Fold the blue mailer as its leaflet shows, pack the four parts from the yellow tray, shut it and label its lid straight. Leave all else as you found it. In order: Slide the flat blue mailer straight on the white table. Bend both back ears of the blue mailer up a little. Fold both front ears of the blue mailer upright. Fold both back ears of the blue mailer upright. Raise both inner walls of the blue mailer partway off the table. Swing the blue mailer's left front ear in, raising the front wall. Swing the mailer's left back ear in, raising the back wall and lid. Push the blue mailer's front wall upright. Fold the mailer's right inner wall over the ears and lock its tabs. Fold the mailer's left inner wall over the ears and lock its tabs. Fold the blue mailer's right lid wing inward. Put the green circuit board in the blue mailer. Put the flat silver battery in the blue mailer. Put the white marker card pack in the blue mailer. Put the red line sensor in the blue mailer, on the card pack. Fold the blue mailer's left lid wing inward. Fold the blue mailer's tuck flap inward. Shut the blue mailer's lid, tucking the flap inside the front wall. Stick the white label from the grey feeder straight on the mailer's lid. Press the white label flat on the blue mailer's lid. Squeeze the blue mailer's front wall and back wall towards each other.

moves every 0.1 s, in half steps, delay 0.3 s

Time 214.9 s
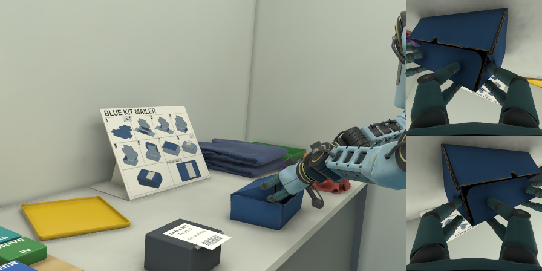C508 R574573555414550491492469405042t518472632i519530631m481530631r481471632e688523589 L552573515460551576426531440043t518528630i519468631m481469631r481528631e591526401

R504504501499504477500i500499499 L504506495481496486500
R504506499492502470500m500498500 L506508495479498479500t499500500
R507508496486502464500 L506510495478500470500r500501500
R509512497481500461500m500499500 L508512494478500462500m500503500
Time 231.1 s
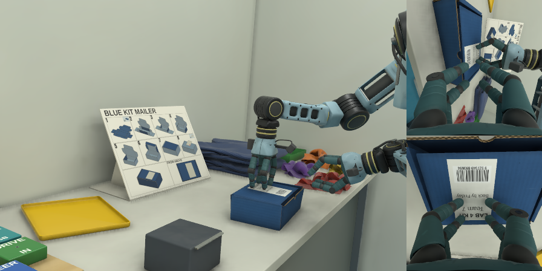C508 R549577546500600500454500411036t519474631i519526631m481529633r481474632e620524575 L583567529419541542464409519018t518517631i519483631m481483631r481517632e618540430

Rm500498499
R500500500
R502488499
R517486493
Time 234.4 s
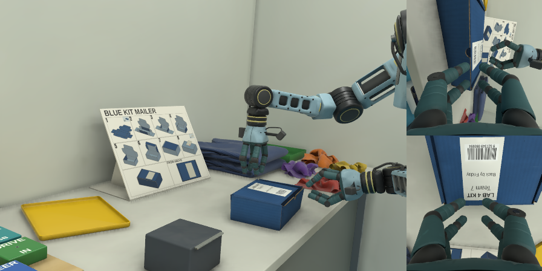C508 R541570556501600500454500411028t519477631i519522631m481522631r481478631e615518577 L583577533414527544476404512015t518516632i519484631m481484631r481516631e616542436

R494570505 L501530509
R502538501 L503514505503502503500
hold
hold
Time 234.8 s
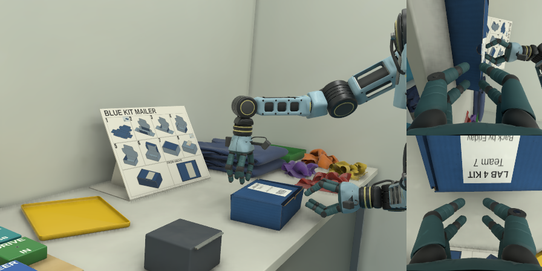C508 R533581561501600500454500411030t519477631i519522631m481523631r481477631e608514571 L583585536412518544484402508016t518516632i519484631m481484631r481516631e614542443

hold
R508500494500498500500 L486500506
R516500490 L473500513
R522500488 L470500516
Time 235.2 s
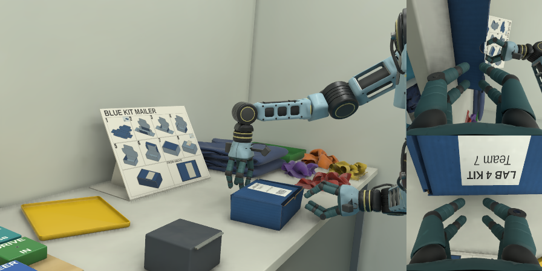C508 R533584561500600500454500411030t519477631i519522631m481523631r481477631e608514570 L583586536412517545485401508016t518516632i519484631m481484631r481516631e614543445

R522500490 L476500511
R517498493 L485500508
R515500492 L486500506t500501500
R513500491 L488500505
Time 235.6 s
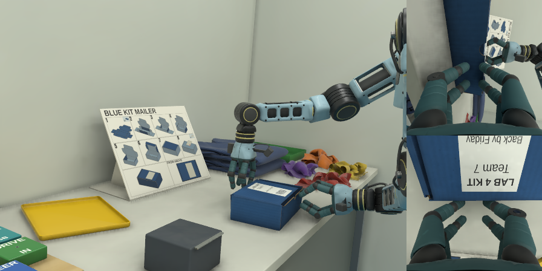C508 R536584560500600500455500411030t519477631i519522631m481523631r481477631e610516571 L579586538412517545484402508015t518515631i519484631m481484631r481516631e613543446

R512500493i500501500 L491500503
hold
Lt501502501
L491500503
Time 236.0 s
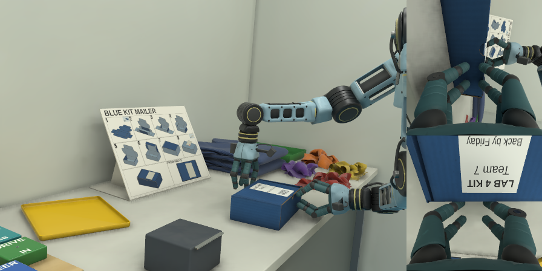C508 R537583559500600500455500411030t518477631i519523631m481523631r481477631e612518572 L578586539412517545485401508015t518515631i519484631m481484631r481516631e612543447

hold
Lt500503501r500502501
L491500501
Lt500504501
R503498497t501493500i500507500m500506500r500494500 L496498501t500510501i500494500m500494500r500509501
R484478505t501481500i500518500m500515500r500485500 L518492489498498499500t500519501i500488500m500488500r500517501
R464454516t501479500i500521500m500514500 L545480476t500520501m500489500r500519501
R463418518t501484499i500517499 L564462467t500515500r500515500
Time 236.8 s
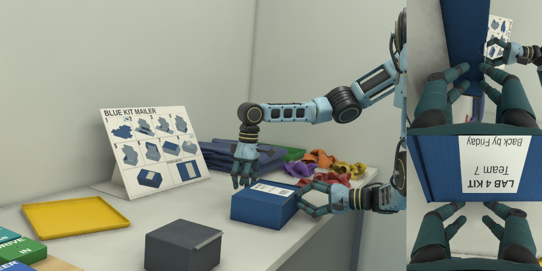C508 R538583559500600500454500411030t518477631i519523631m481523631r481477631e612518573 L578586539412517545485401508015t519515630i519484631m481484631r481515630e612543447

R478392510t500498500i500504500 L567442464t500500499r500502500
R495376503t499504500i500497500 L562428467t500494500r500497500
R500378500 L557428471r500495500
R502414499t500503500 L539448481
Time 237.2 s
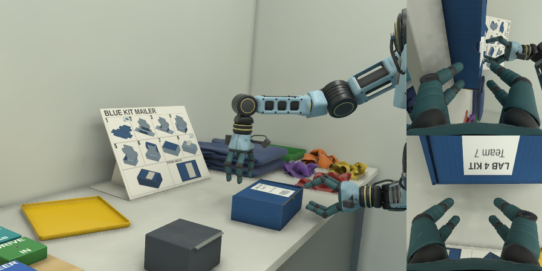C508 R533575562500600500455500411070t519456631i519542631m481537631r481463631e608514572 L585582535412518545484402508046t519535631i519473631m481473631r481533631e615542444

R501454498
L506490495
L502498499
L502498499502500501500
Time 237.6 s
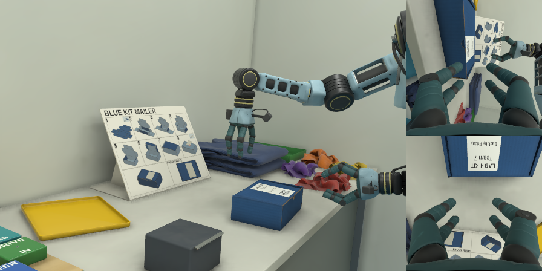C508 R532557562500600500455500411062t519461631i519539631m481537631r481462631e607509576 L593572531412518545484402509040t519529631i519472631m481472631r481529631e619541437

L502500499
hold
hold
R502500501
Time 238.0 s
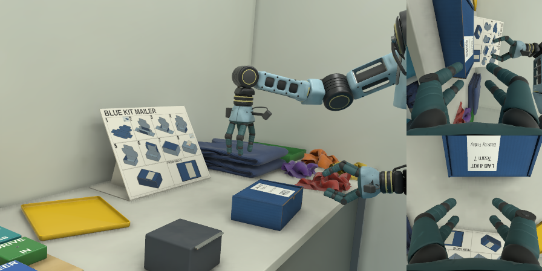C508 R532556562500600500455500411061t519462631i519539631m481537631r481462631e607508576 L593571531412518545484402508040t519528631i519472631m481472631r481529631e620541436

hold
hold
R502498501
hold
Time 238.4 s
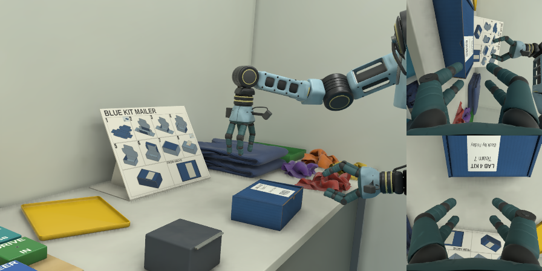C508 R532556562500600500455500411061t519462631i519539631m481537631r481462631e607509576 L593571531412517545484402508040t519528631i519472631m481472631r481529631e620541436

hold
hold
hold
hold
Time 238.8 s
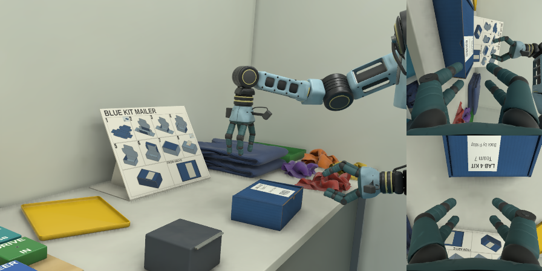C508 R532556562500600500455500411061t519462631i519539631m481537631r481462631e607509576 L593571531412517545484402508040t519528631i519472631m481472631r481529631e619541436

done
